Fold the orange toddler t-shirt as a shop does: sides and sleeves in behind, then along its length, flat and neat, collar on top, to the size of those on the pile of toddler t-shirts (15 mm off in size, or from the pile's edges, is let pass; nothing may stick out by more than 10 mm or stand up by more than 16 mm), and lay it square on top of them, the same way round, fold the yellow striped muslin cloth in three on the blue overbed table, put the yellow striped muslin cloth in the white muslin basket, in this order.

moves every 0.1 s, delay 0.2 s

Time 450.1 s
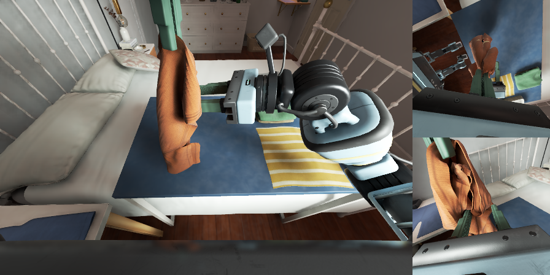C551 R492546313407525526526500596046e602579281 L489521309500600500552500585003e422485276 E500552

R500500500500500500497
hold
R499500500500500500497
hold
R500500500500500500497
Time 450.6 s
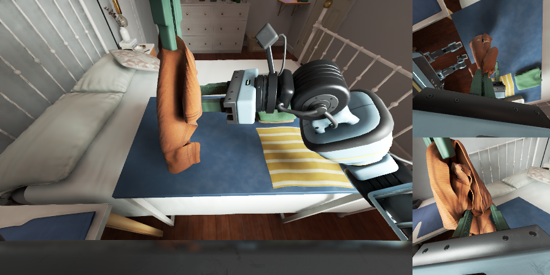C551 R492546313407525526526500596040e602579281 L489521309500600500552500585003e422485276 E500552

hold
R500500500500500500497
hold
R500500500500500500497
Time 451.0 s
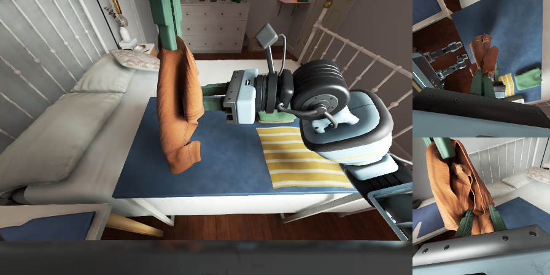C551 R492546313407525526526500596034e602579281 L489521309500600500552500585003e422485276 E500552

hold
R500500500500500500497
hold
R500500500500500500497
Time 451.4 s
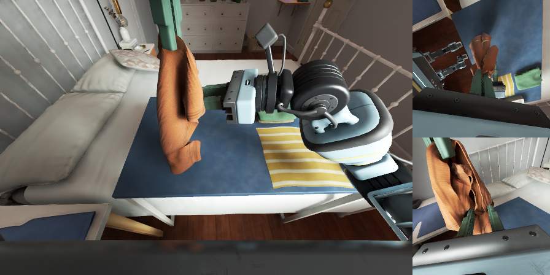C551 R492546313407525526526500596028e602579281 L489521309500600500552500585003e422485276 E500552

hold
R500500500500500500497
hold
R500500500500500500497
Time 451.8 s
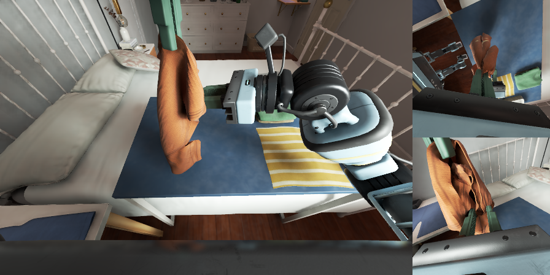C551 R492546313407525526526500596022e602579281 L489521309500600500552500585003e422485276 E500552

hold
R500500500500500500497
hold
R500500500500500500497
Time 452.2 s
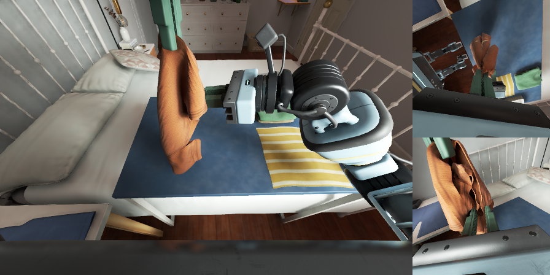C551 R492546313407525526526500596016e602579281 L489521309500600500552500585003e422485276 E500552

hold
R500500500500500500497
hold
R500500500500500500497
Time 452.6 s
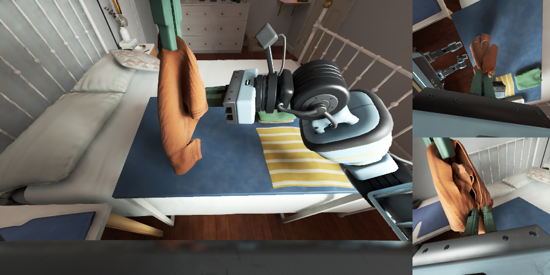C551 R492546313407525526526500596009e602579281 L489521309500600500552500585003e422485276 E500552

hold
R500500500500500500497
hold
hold
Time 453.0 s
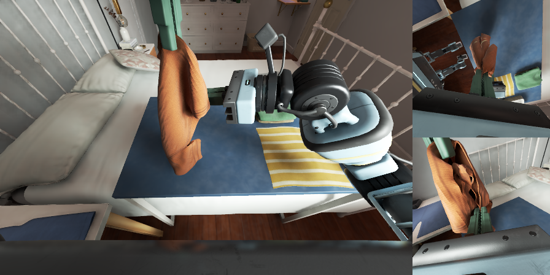C551 R492546313407525526526500596003e602579281 L489521309500600500552500585003e422485276 E500552

R500500500500501500507
R499501500
hold
R499500500
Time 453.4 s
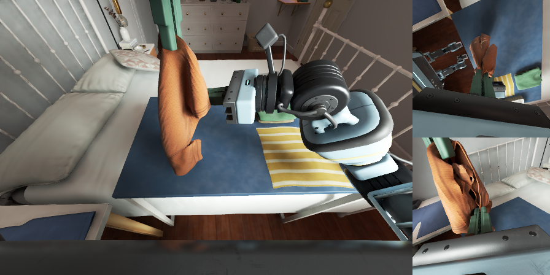C551 R492546313407525527527500596003e602579281 L489521309500600500552500585003e422485276 E500552

R499500501
hold
R499500500
R499500500
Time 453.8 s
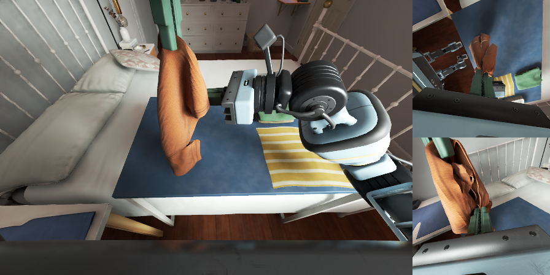C551 R492546314407525526527500596003e602579281 L489521309500600500552500585003e422485276 E500552

R499500500
hold
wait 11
R505496500499499499504 L501498501
R510492500499498497500 L502496502
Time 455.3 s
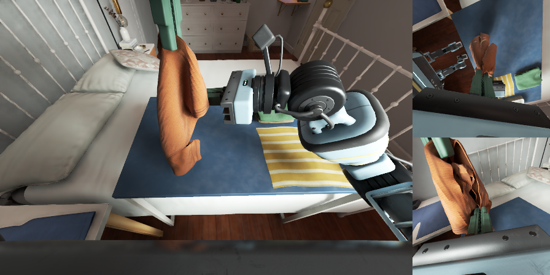C551 R491546314407525526527500596003e601579282 L489521309500600500552500585003e422485276 E500552

R514489500499497496500 L503495502
R517487500499497496500 L503494502
R519484500499496495500 L503493502
R520482500499496494500 L503492502e506502504
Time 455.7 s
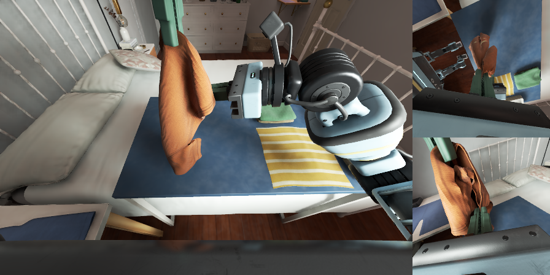C551 R496543314407529523524500597003e605574282 L490519310500600500552500585003e423484276 E500552

R521480500499496493500 L504492502e507504506
R521478499498495493500 L504491503e508503504
R520476499498495492500 L503490502e508500501
R519475500498495492500 L503490501
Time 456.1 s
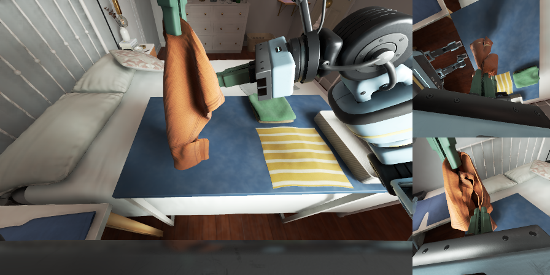C551 R505535314409538517518499598003e609564284 L492516311500600500552500585003e427485278 E500552

R518474500499495492500 L503489501
R516474499499495491500 L503489501
R514474498499495490500 L502490500
R513474497499495490500 L502490499
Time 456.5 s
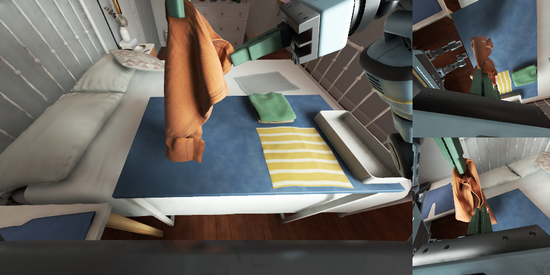C551 R513523314413549510511500599003e608551288 L493511311500600500552500585003e430484277 E500552

R512475496500496491500 L502490499
R510476497500496492500 L502491500
R508479497500496493500 L501492500
R506481497499497493500 L501493500
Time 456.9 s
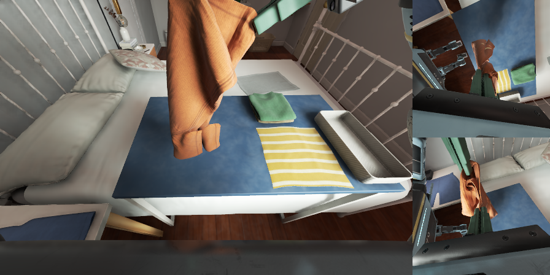C551 R519512313421561504504500600003e605538290 L494507311500600500552500585003e433483276 E500552

R505484498499497494500 L500494500
R504487498500498496500 L500495500
R502493499500499498500
hold
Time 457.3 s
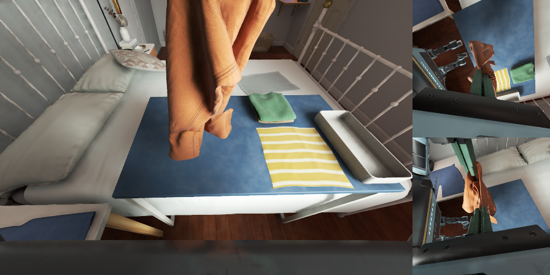C551 R521504312427568499499500600003e601529291 L494504311500600500552500585003e434482275 E500552

hold
hold
hold
hold
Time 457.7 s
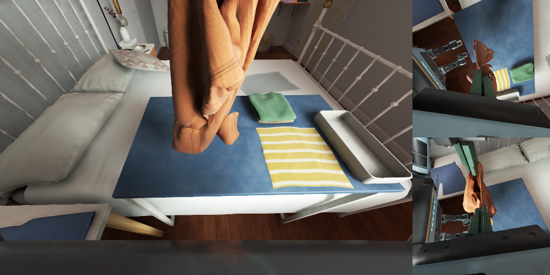C551 R522503312428569499499501600003e601528291 L494503311500600500552500585003e434482275 E500552

hold
hold
hold
hold
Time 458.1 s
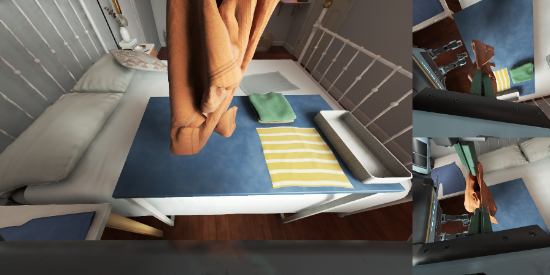C551 R522503312428569499499501600003e601528291 L494503311500600500552500585003e434482275 E500552

hold
hold
hold
hold
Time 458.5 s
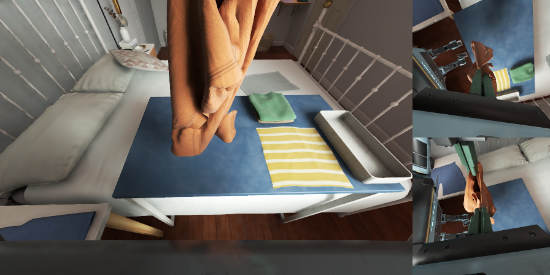C551 R522503312428569499499501600003e601528291 L494503311500600500552500585003e434482275 E500552

hold
hold
hold
hold
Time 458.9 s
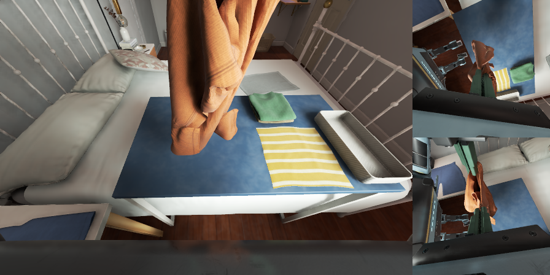C551 R522503312428569499499501600003e601528291 L494503311500600500552500585003e434482275 E500552

hold
hold
hold
hold
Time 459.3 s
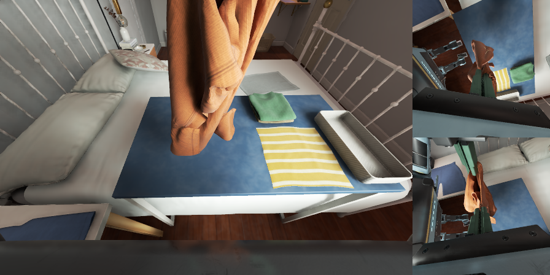C551 R522503312428569499499501600003e601528291 L494503311500600500552500585003e434482275 E500552

hold
hold
hold
hold
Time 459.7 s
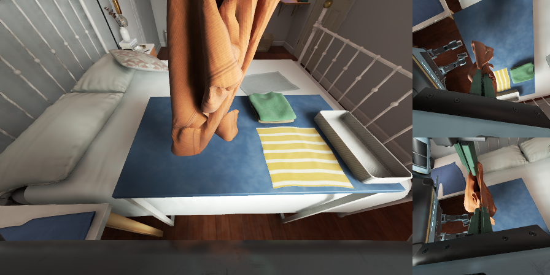C551 R522503312428569499499501600003e601528291 L494503311500600500552500585003e434482275 E500552

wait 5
L500499500500500501540
L499498500500500501540
L498497500500501500540
L498496500500502499526
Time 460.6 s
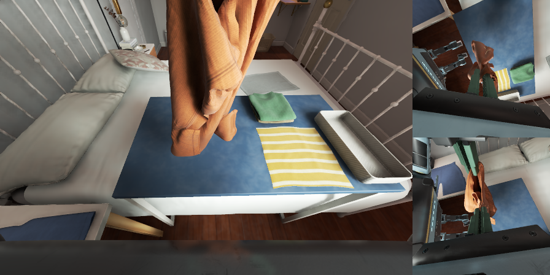C551 R522503312428569499499501600003e601528291 L494503311499600500552501585024e435482275 E500552

L497495500500502500500
L497495500500502500500
L497495500500503500500
L496495500500503500500
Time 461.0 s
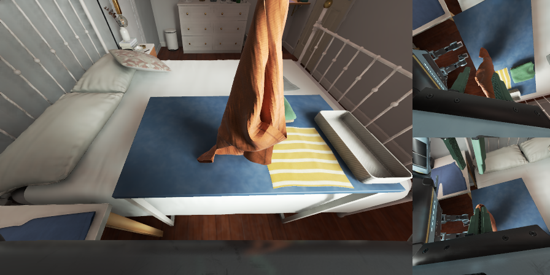C551 R522503312428569499499501600003e601528291 L493501311500600500555500584050e435481275 E500552

L496495500500503500500
L496495500500502500500
L496495500500503500500
L495496500500503500500
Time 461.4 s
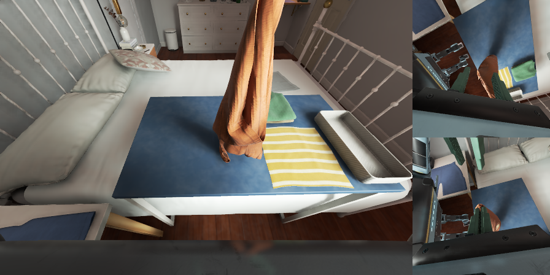C551 R522503312428569499499501600003e601528291 L491499311500600500558500581050e434481274 E500552

L494497500501503500500
L494498500501504500500
L494499500500505500500
L493500500501507500500
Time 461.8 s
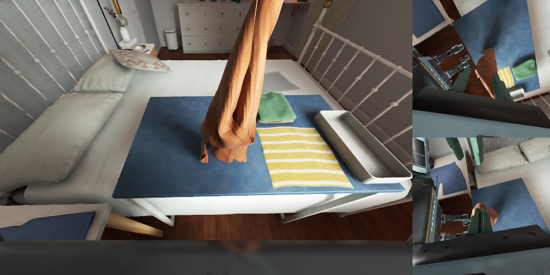C551 R522503312428569499499500600003e601528291 L489497311500600501563500578050e433480273 E500552

L493500500502509501500
R500499500500500499500 L492501500502511502500
L491502500502511502500
L490502500502512501500
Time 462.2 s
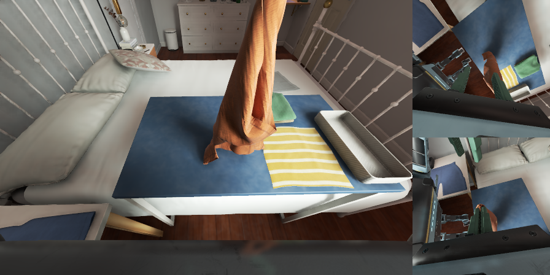C551 R522503312428570499499501600003e601528291 L486497311498600503572499569050e430480273 E500552

R499500500 L490503500502512501500
R499500500501500499500 L490504500503512501500
R500499500 L489505500503513501500
L488505500502513502500e485502498
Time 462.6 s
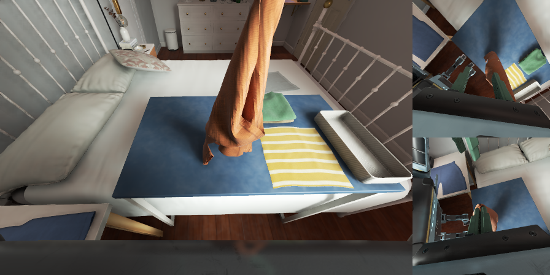C551 R522503312429570499499500600003e600527291 L481499311497600507584498555050e424481273 E500552

R500499500 L489506500502513502500e486502498
R500499500500500499500 L490506500503513501500
L490507500503513501500
R500499500500500499500 L490507500503513502500
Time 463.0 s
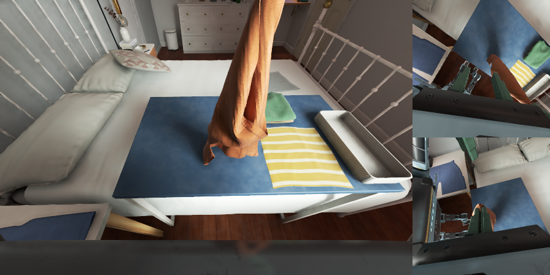C551 R522503312429571500499500600003e600527291 L476501311497599511593499537050e418482272 E500552

R500499500 L491508500503514502500
R500499500 L492508500502514501500
R500499500500500499500 L493508500503514501500
R500498500500500498500 L494508500505515499500
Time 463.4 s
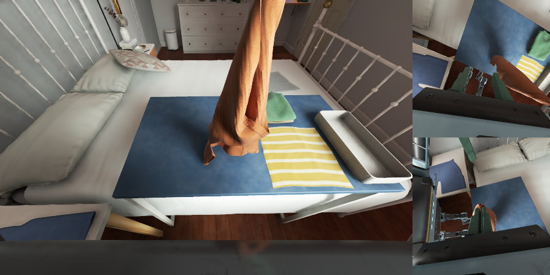C551 R522502312430572500499500600003e600526291 L472505311497599516599500517050e411485273 E500552

R500498500500500497500 L495509500508516497500
R500499500500500497500e500491498 L495510500509516497500
R500499500500500497500e503490496 L495511500509516497500
R500499500500500497500e501489497 L496513501508516496500
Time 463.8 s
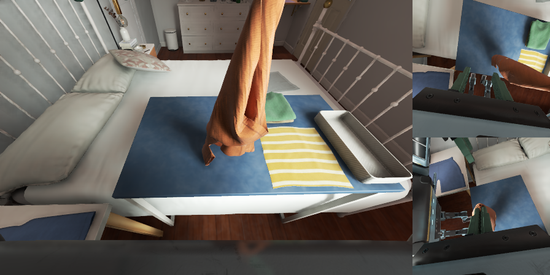C551 R522502312433574500499500600003e599523291 L470509311505596526600497493050e403490272 E500552

R500499500500500496500e500490497 L496513501508516496500
R500499500500500496500e500490497 L496514501508516496500
R500499500500500497500e501490497 L496515500508516497500e478526502
R500498499500500497500e501489496 L497515500509516497500e480527502
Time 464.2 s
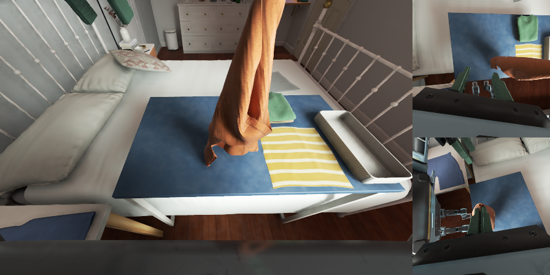C551 R522502312437578500499500600003e599519290 L468515311518592536595494468050e392498271 E500552

R500499500500500497500e499489497 L497516500509516496500
R500499500500500497500 L497514500508515496500
R500499500500500497500 L498514500508515497500
R500499500500500497500 L499515501508515497500
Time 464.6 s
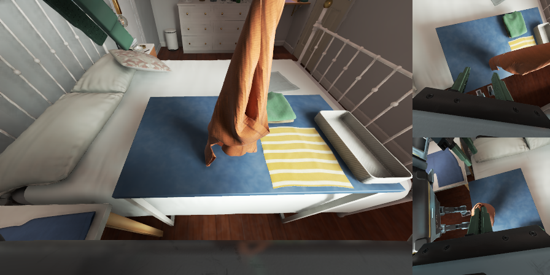C551 R522501312441581500499500600003e599515288 L467521311532585541584495446050e383509270 E500552

R500498500500500497500e498489497 L499514501508515496500
R500499500500500497500e501489495 L498513500507515496500
R500498499501500497500e500490496 L499513499506514496500
R500499500500500497500e497492498 L500512500505513494500
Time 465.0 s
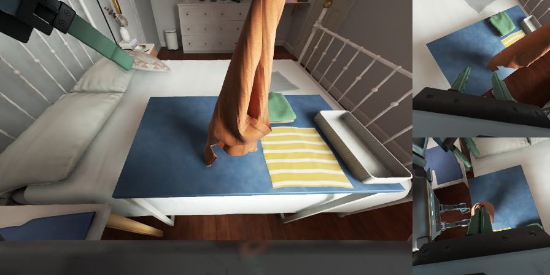C551 R522501312445583500500500600003e599511287 L467527311546578543569499428050e376518266 E500552

R500499500500500497500 L500512501504512493500
R500499500500500497500 L500512501503511493500
R500498500500500497500 L501510500502511492500
R500499500500500497500 L501510500502510492500
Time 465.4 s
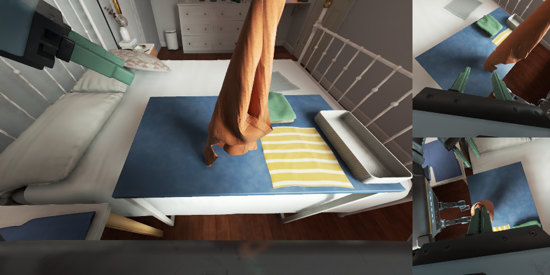C551 R522500312449586500500499600003e597508287 L467532311560571538554499416050e370527262 E500552

R500499500500500497500e498492497 L500511500502510493500
R500499499500499497500e500490495 L501511500502510494500
R500498499500499497500e499491496 L501510500502510494500
R500499500500500498500e498493498 L501509500502509493500
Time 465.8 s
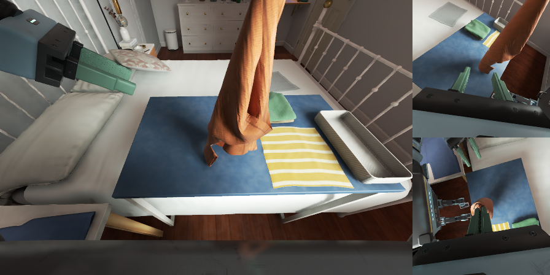C551 R522499312453588500499500600003e596505286 L467537311572562530541496409050e367534259 E500552

R499499500500500498500 L501509501502509493500
R500499500500500498500 L501508500502509494500
R500499500500500497500 L501508500502508495500
L501508500502508495500
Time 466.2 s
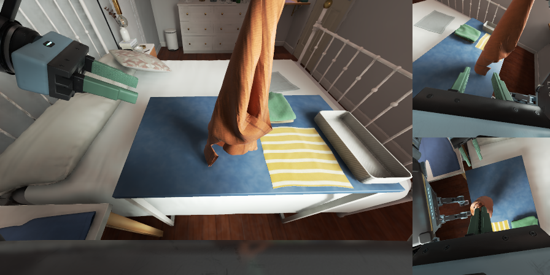C551 R522499312456590500499500600003e595503285 L467541311581554521527496404050e365540257 E500552

R500499500500500498500 L501508500502508495500
R500499500500500498500 L502507500502507495500
R500499500500500498500 L502506500502507495500
R500499500500500498500 L502506500501506495500
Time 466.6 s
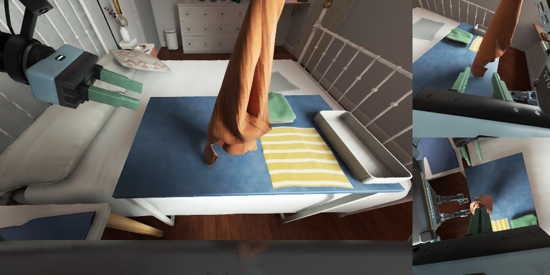C551 R522499312459591500499500600003e594502285 L468544311587547513516498401050e365544256 E500552

L502506500501506496500
R500500499500500499500 L501505500502506496500
R500500500500500498500 L501505500502505496500
R500499500 L501505499501504497500
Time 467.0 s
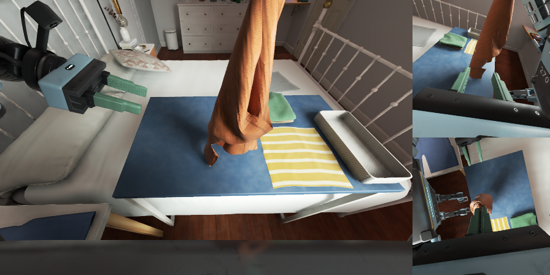C551 R522499312461592500499500600003e593501285 L468547311591541506507499400050e366548257 E500552

R499499500500500499500 L501504499501504498500
R500499500 L501502500
L501501500500501499500
L500500500
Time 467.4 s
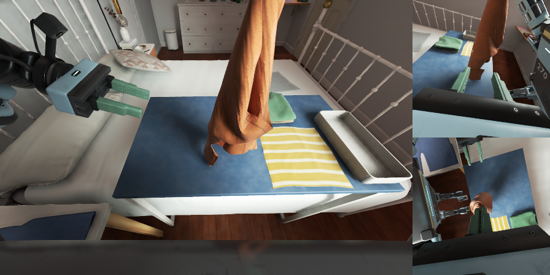C551 R521499312463593500499500600003e592500285 L469548311592538501501501400050e366550258 E500552

hold
hold
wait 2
R500500500499504500500
R500499499498508500500 L501500500
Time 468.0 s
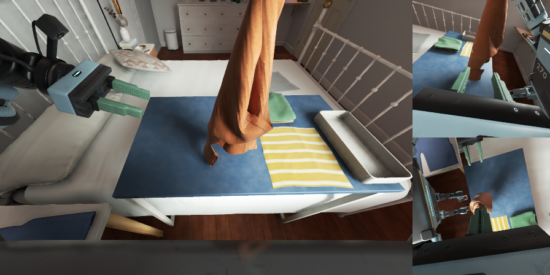C551 R522498312462593500499500600003e592500285 L469548311593538501501501400050e366550258 E500552

R500498499498510500500
R500498500498510500500 L502499500
R500499500497511499500 L502499500
R500499500497512499500 L502500500500500499500
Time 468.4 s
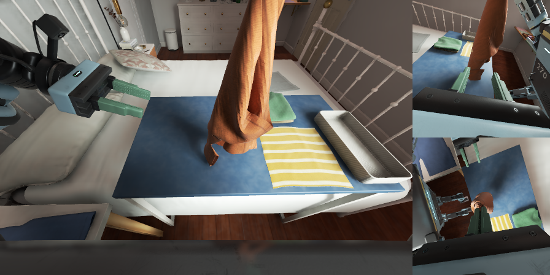C551 R521498311463593502511502599003e592499284 L469548311593538501501501400050e367550258 E500552

R500498500497512500500
R500498500497513500500 L502499500
R500499500497514500500
R500499500497514500500 L502499500499500499500
